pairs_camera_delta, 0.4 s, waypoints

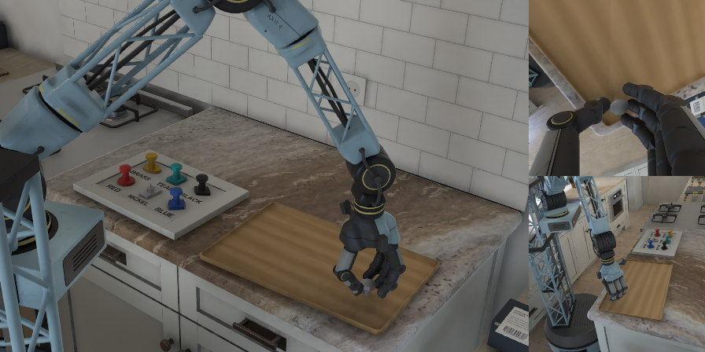R 214 223 1571, 4 87 49, 93 -22 31, 27, tips 0 -23 175, 30 18 177, 0 27 179, -30 18 177. Camera 1913, 2 -88 -47

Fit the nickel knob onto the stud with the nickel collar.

position x=-37 y=-46 z=+13 rotation rx=+0.6 ry=-17.4 rz=-9.5 grip=-15 thumb thumb_x=+0 thumb_y=+7 thumb_z=-2 index index_x=+0 index_y=+0 index_z=+0 middle middle_x=+0 middle_y=-10 middle_z=-2 ring ring_x=+0 ring_y=+0 ring_z=+0
